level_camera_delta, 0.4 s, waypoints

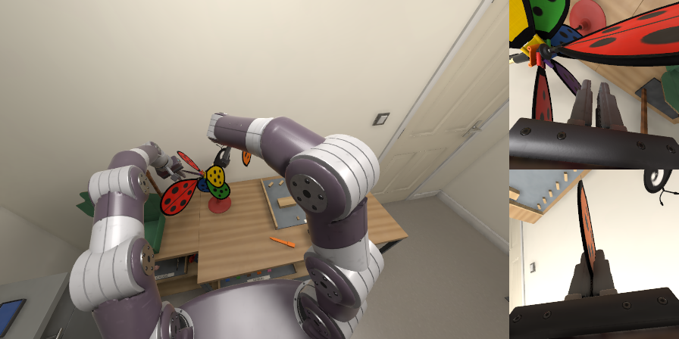R -22 355 520, 24 64 73, -94 -4 34, 7. L -351 585 563, 12 93 36, -84 29 -46, 12. Base. Camera 933, 0 69 72, 100 0 0

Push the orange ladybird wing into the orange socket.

R348507531503452498493 L500500500
